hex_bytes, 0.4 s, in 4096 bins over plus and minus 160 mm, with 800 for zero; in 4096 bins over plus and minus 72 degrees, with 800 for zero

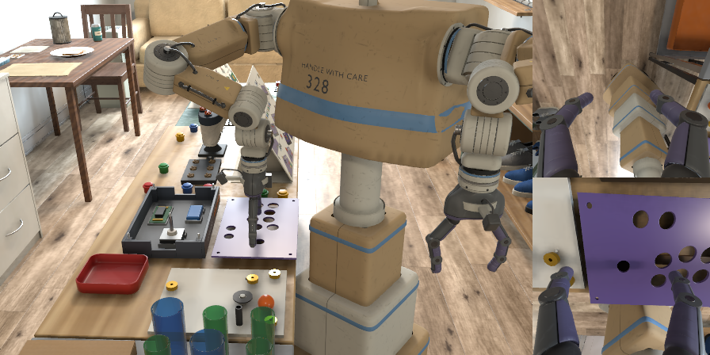R -38 669 1157, 0 100 0, 7 0 100, 126, tips 0 -74 146, 0 74 147. L 323 537 784, 0 100 0, -100 0 -2, 78, tips 0 48 146, 0 -47 147. Base. Camera 749, -1 43 90, 100 2 0

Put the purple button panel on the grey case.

812809978800800800000800800800800800800800800800800800800618800800800800800800800800800
